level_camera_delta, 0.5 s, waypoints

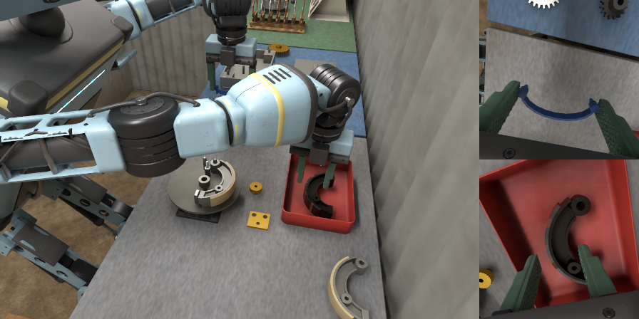R 159 493 506, 0 100 -1, 96 0 -29, 43. L -16 417 754, 0 100 0, 98 0 -21, 86. Base. Camera 548, 1 66 75, 100 -1 0

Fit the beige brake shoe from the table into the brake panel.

R515487301500499500500 L500500500500500500494
